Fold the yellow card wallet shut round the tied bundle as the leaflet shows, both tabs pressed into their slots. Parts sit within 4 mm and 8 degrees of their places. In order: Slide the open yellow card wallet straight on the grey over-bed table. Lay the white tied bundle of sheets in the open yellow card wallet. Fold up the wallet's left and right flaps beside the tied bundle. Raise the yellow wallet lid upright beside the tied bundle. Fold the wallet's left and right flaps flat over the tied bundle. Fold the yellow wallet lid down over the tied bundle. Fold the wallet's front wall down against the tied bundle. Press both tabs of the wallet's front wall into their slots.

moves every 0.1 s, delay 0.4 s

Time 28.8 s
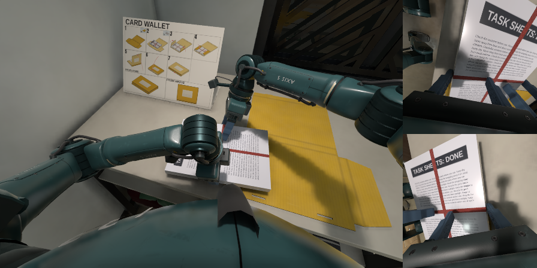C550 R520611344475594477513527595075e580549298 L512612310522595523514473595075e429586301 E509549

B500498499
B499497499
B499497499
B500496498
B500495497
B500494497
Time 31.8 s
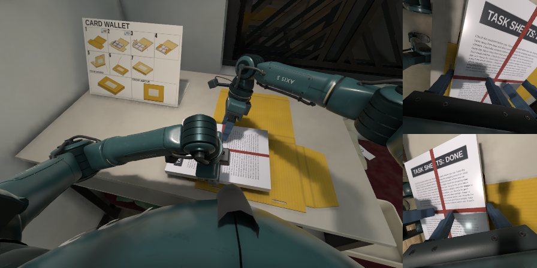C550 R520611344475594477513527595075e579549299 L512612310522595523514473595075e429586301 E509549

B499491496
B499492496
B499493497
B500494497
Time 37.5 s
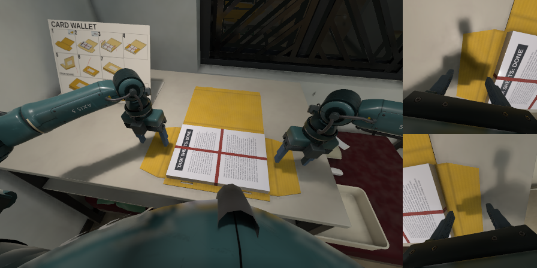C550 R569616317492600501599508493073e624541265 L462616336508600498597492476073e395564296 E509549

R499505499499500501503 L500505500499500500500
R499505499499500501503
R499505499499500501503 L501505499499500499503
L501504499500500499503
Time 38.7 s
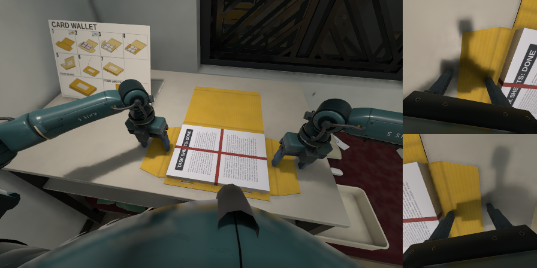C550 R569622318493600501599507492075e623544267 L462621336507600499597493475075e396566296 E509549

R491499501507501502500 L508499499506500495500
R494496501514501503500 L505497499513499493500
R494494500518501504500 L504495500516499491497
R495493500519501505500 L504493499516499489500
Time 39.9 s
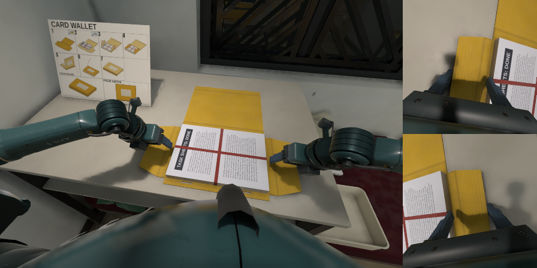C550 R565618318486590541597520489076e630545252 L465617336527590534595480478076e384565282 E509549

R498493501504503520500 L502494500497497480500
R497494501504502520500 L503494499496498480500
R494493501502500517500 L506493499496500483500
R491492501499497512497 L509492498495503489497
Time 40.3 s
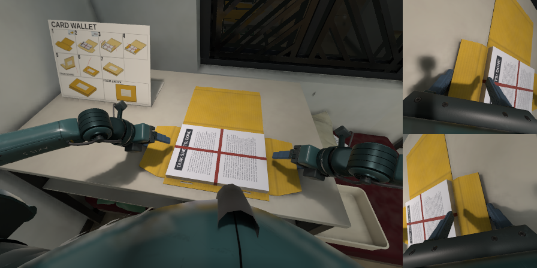C550 R566616319471580553589543483077e633546242 L465615337545580541589457486076e378561274 E509549

R485488503494491504500 L515488497492509498500
R478486502489485497487e496489529 L522485495490514506487e513507525
R472486503486485491500 L528486493490514513500
R466491504485489487474 L533492493490511517483
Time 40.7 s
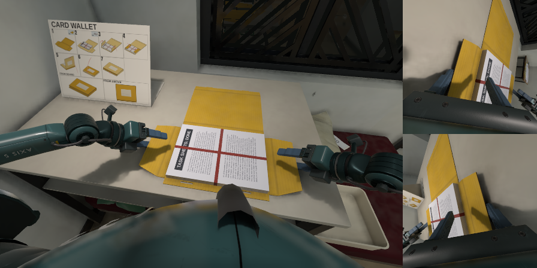C550 R566613319454568557574565483076e634545234 L465613337562568539576435491075e374557269 E509549

R468497506485492482500 L530497496491507521500
R473498505486494479480 L528498495493506524481
R477499504487496478500e465481559 L525500495494504526500
R480500503487497478487 L521499496495503526487
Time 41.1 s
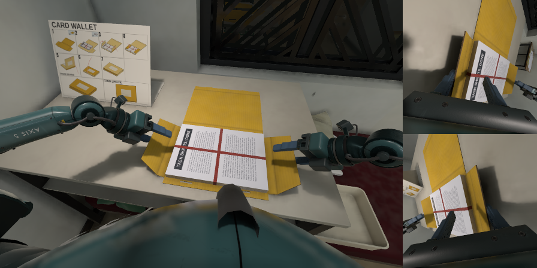C550 R559608320449577539579560486064e633541244 L472608335561576520579440487063e379559278 E509549

R481503503488498478500 L518502497496502524500
R482507503489499480500 L517507497496501522500
R488509502493499487500 L513510497497500515500
R494509501497499494500 L507510498499500507500
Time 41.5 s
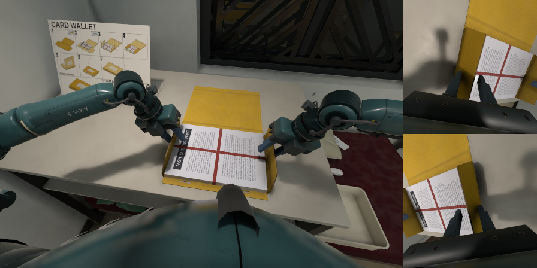C550 R548608321471594516594531484036e622536269 L482608333532594506594469484037e397563298 E509549

R498509500499500498500 L502509499500500502500
R500510500 L500509499
R502512499 L497511500499500500500
R503515499 L495513501
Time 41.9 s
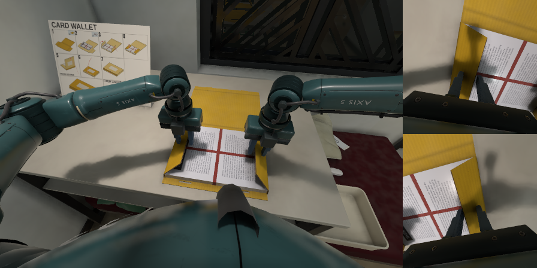C550 R542611322498600501599502483029e605532286 L488610332502600500599498484029e416563310 E509549

R504515499 L494512501
R505512499499500501500 L494508501499499500500
R507502498502500506500 L494498501500499494500
R510491498506500513510 L492487501502499487512
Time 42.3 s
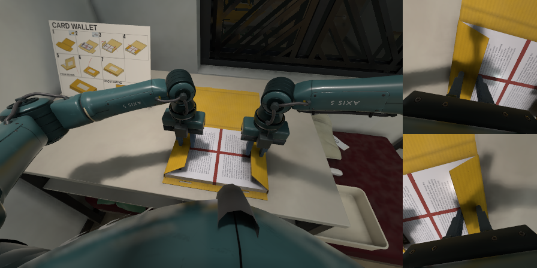C550 R541612323500600501599500483029e603533288 L489613333501600501599500483029e417563311 E509549

R515481497509501519500 L487479502503499481500
R520476498510501523522 L482476504502499476523
R529477503510501525500 L473478513501498473500
R537481511510502524521 L466481522501498475521
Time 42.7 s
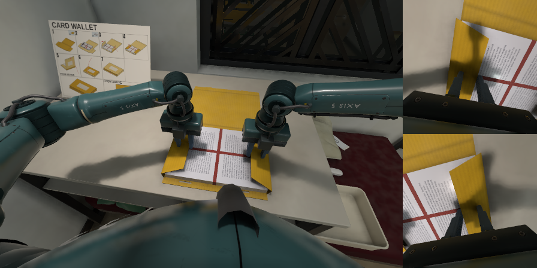C550 R543613322498600501599502483032e605533286 L487614333503600500599497483030e414564309 E509549

R530489522505501515500 L478487531501499485500
R516495534500498505527e494500511 L497494537499502495526e500500501
R505499546497496498500 L510499545497504502500e533500532
R502500552496496494519 L515502550497504507520
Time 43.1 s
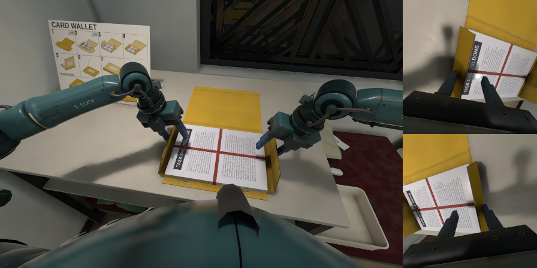C550 R551604322468594515593534484054e624536266 L479604335536593503593465484054e395562297 E509549

R498504551495496490500 L520505547498504512500
R493510548494496486508 L522511542499504516509
R487520545494496482500 L526519538500504519500
R484526543495497481504 L529526535501503520503
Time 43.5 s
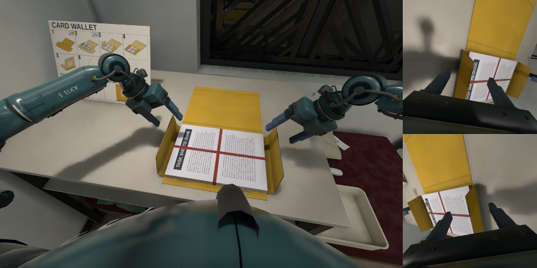C550 R560602335457589517588546487089e624537265 L475601350547588502587454483088e396561298 E509549

R485527535496497483500 L526528528502503518500
R490526525497498486500 L519526521502503514500
R494524516498499491500 L511523513501501508500
R496522510 L507520508501500504500
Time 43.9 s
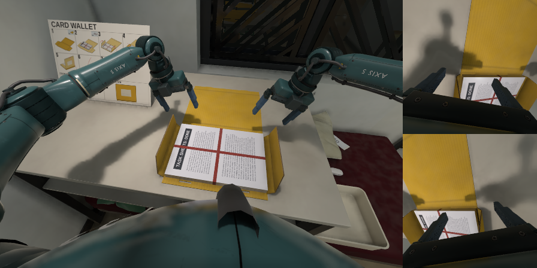C550 R558606356473596506595528489106e605537287 L484605369528596497594472479106e421558314 E509549

R498518505501500499500 L503518504
R500514502 L501514501
R501508500 L500508500
hold
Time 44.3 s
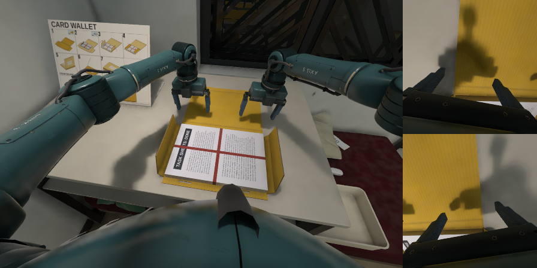C550 R553616368491600500599509492110e581543299 L493616379509600497596491475110e447555318 E509549

hold
hold
R489502503 L506503500
R480501506 L512502501
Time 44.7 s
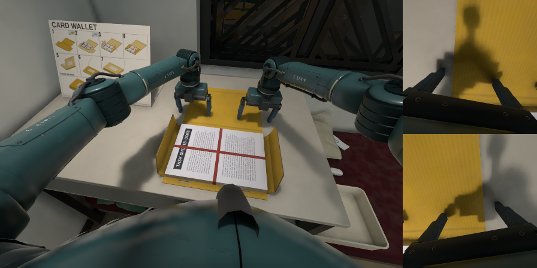C550 R552622369492600501599508492110e578547300 L494620380507600499597493475109e451557318 E509549

R478501505 L516501500
R486501503501500501500 L515501499500501497500
R492499502506501501500 L510499499505500495500
R494496501512501502500 L506496499511500493500
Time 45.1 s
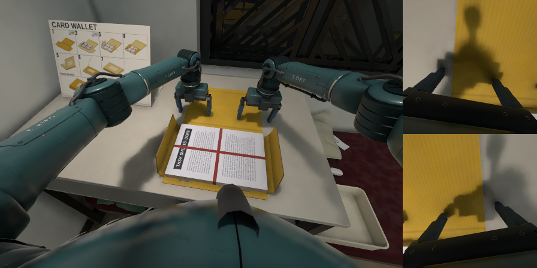C550 R552622370493600501599507492110e576547300 L494621380505600499597494475110e452557318 E509549

R494494501517501503500e539482491 L506494499515500491500
R495492500518501504500e537482488 L506492499516499490500
R495491500518502506500e532484488 L505491499515498488500
R495491501517503508500e529489487 L505491500514497487500
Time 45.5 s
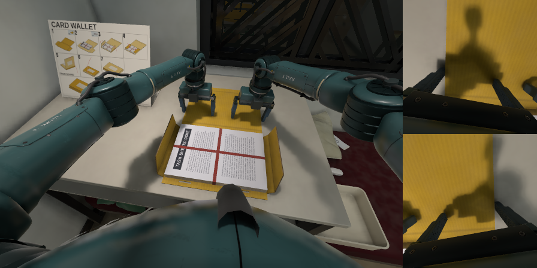C550 R546622371494600504599506491110e574547301 L497620380507600501597494476110e453557317 E509549

R496491501515504510500 L505491500512496486500
R496491501513505511500 L505491501509495485500
R497490501511506514500 L504490501506494483500
R497490502509506517500 L503490502503494481500
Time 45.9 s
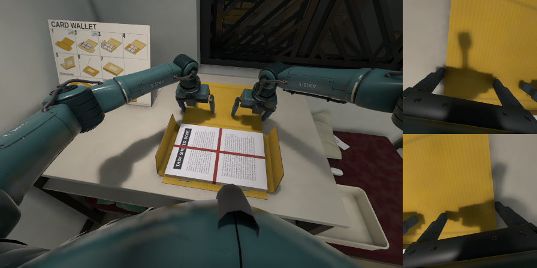C550 R547619371491595528599512490110e589540296 L497618380518596523596488476110e434561316 E509549

R498490502506506519500 L502490502500495479500
R498489501505505520500 L502489501498495479500
R497489501504503521500 L502489501498496479500
R497489500504502521500 L502489500498497479500
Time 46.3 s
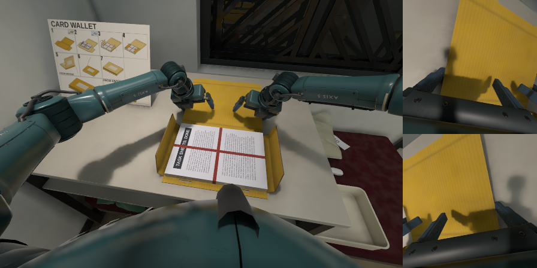C550 R547616372481586547595528486110e599538291 L497615381533586538594472481110e422564312 E509549

R496489500505501521500 L503490499498499479500
R495490499505500521500 L504490498498500479500
R493490499504499518500 L506491498498501482500
R490491500504499515500 L509492498498501485500
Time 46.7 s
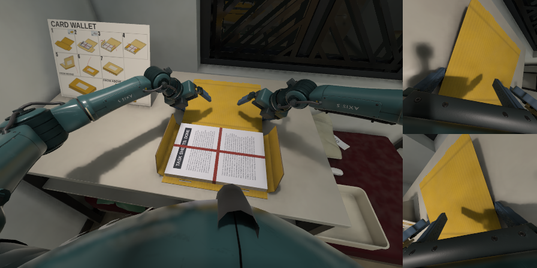C550 R549613372464575555583553482110e607543284 L496611382553575540584447489110e414568307 E509549

R492492500504500515500 L507492498498501485500
R497492499504499515500 L503492498499501484500
R497493495506493510500 L502493495503507489500
R495495491510484501500 L503495490509516496500
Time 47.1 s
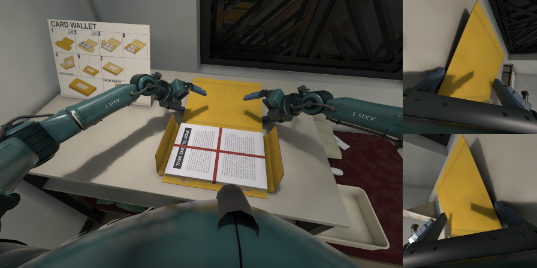C550 R550610372448561560567572484110e613551277 L494609383569561539568427492110e410573302 E509549

R493497493511481495500 L502497489512520501500
R494498498511482494500 L500499489513520502500
R494499509511484494500 L492499491513518502500
R494500519511486494500 L481499493513517502483
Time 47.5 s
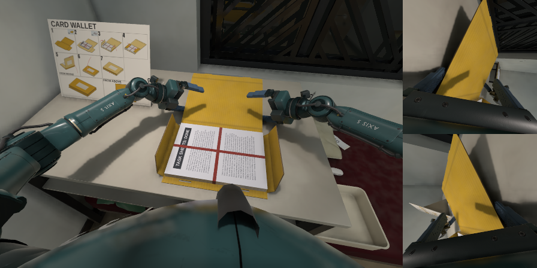C550 R550608371437548561555583491110e615562271 L494607382580548537555417490110e409577299 E509549

R495501517507490495500 L470497496513517502500
R498500508 L462495498514518502468
L459493497516519502500
L458496493518520502472
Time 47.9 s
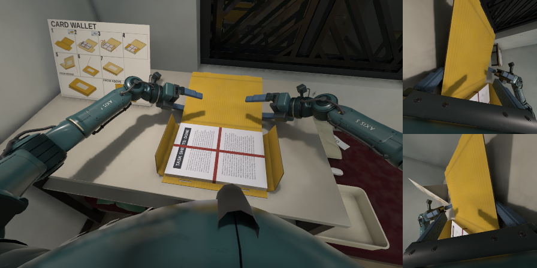C550 R548607371427545550561577519110e610569273 L493607378586546522550423460110e411579299 E509549

L462499488520521501500
R500499500 L468502482521521500476
L475506475521521499500
L480509470522521499483
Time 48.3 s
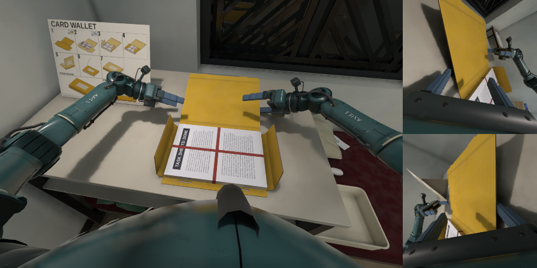C550 R547608376424546546562573529110e604570278 L478605377589545508539436434079e409576300 E509549

L487507463521518498500
R500499500501500500500 L494503455518515498488
L503499451515512498500
L511497451513510498491
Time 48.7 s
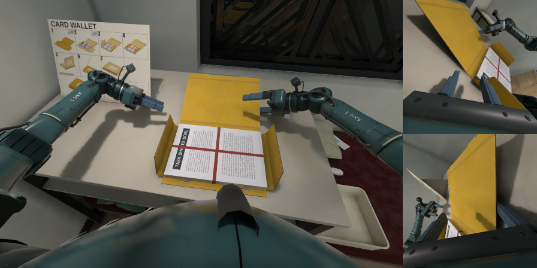C550 R547608376424546546562573529110e604570278 L464606369589545494514460410046e405575298 E509549

L523497456511508498500
L534496463509505498497
L543498472506503499500
L546501481
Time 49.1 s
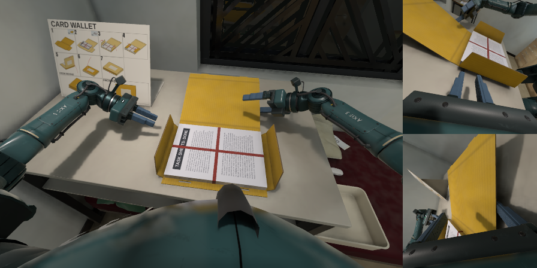C550 R547608376424545547562573529110e605570278 L461607352588545486492486401026e395578286 E509549

L539509489
L525520494
L512526497
L504527498
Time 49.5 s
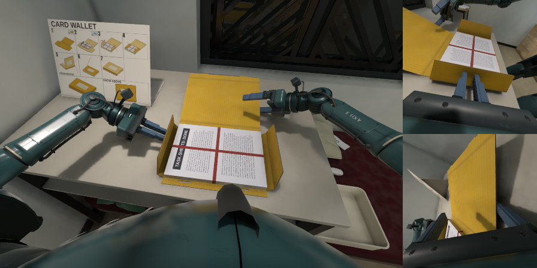C550 R547608376424545547562573529110e604570278 L474606335588546485484500401015e390580278 E509549

L500520500
hold
hold
hold
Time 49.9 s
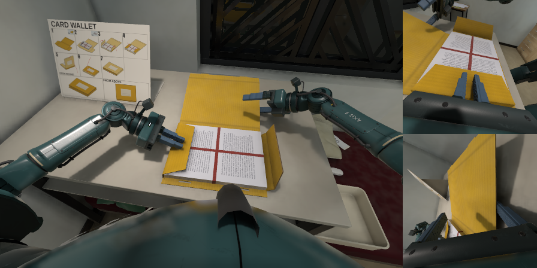C550 R547608376424545547562573529110e604570278 L486613332588545485483500401015e395585279 E509549

R495492498508490495500
R491482496516480490500
R490476494520475489500
R494478491521475489500
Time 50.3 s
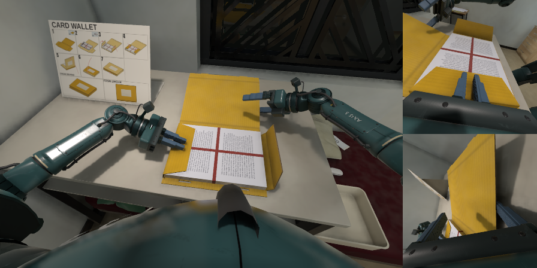C550 R547608376424545547562573529110e604570278 L487613333590542485483502401015e396586279 E509549

R499480486522475490500
R503480482523474491500
R505482480523473493500
R506484480523473494500
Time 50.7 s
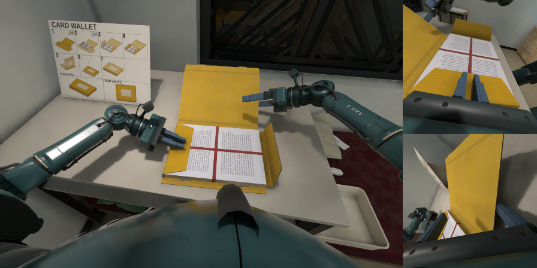C550 R545602374420546537559559555110e603568281 L487613333590541485483501401015e396586279 E509549

R507485481522473495500
R508486481522472496500
R509488480522472497500
R509491479522473498500
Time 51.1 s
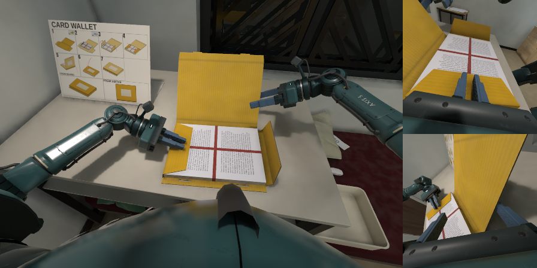C550 R547595366415548522539529587110e605565281 L487613333590541485483501401015e396586279 E509549

R510494479522473499500
R510496479521474500500
R509499480518479501500
R507502481514484501500
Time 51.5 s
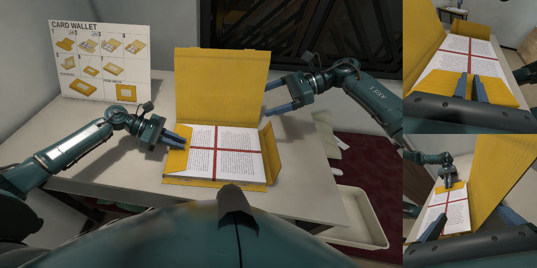C550 R550590357413550503503498600110e605563281 L487613333590541485483501401015e396586279 E509549

R505505482512487502500
R504506484511488502500
R502505491507493501500
hold
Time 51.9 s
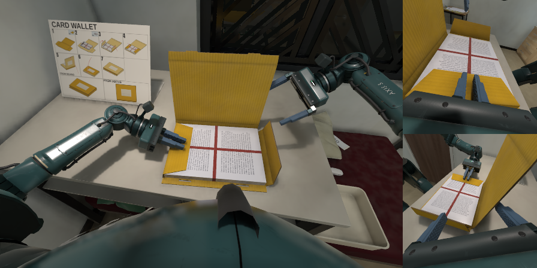C550 R554588348415551488468468589110e606562281 L487613333590541485483501401015e396586279 E509549

hold
R500501501
R500504501500499500500
R498519500503498501500e499504498
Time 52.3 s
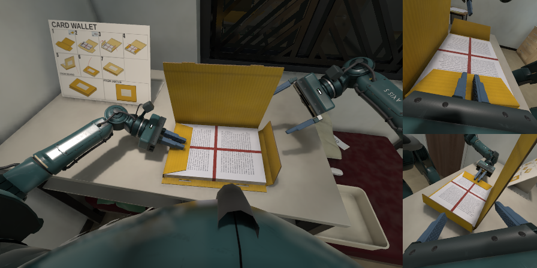C550 R556589342416552482456454577110e609564277 L487613333590541485483501401015e396586279 E509549

R494533499506498501500
R484529498507507502500
R474517498508517502500
R472509499509521501500
R474509499508519500500
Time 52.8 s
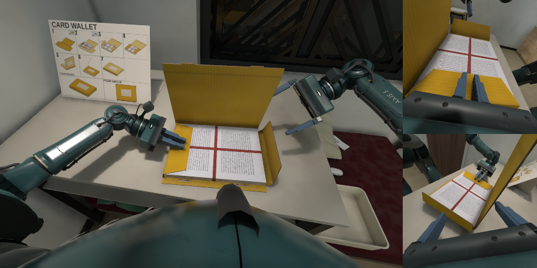C550 R556592341416551483455452576110e609565277 L487613333590541485483501401015e396586279 E509549

R480511500506514500500
R487515500503509500500
R493518500
R497519500
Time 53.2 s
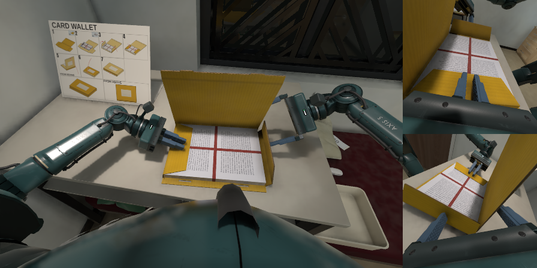C550 R547601340414551505471442576110e614572266 L487613333590541485483501401015e396586279 E509549

hold
hold
hold
L495518498
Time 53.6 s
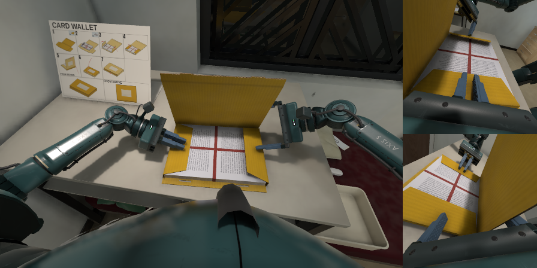C550 R542604341416549522483437576109e617575260 L487613333590541486483502401015e396587279 E509549

L493517498
R499510499500500498500 L491516498
L491516499
L492516500
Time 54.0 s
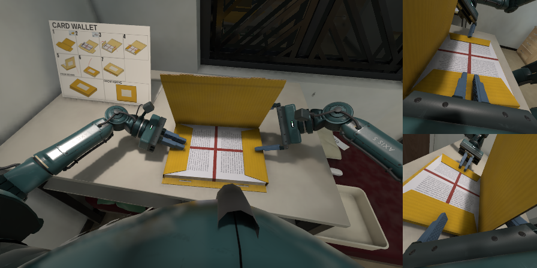C550 R542605341415549521483438576109e616575260 L487613333590541486484502401015e396587279 E509549

L493516500
hold
L496516499
hold
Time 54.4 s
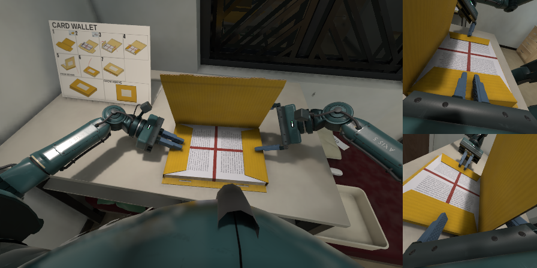C550 R542606341416549522483438576109e616575260 L485613333590542485483501401015e395586279 E509549

hold
R499512500 L503512499499496506500
R499515500 L509507499499492507500
R499515499 L514505498500494506500
R499515499 L515503499500497505500
L514504500500499504500
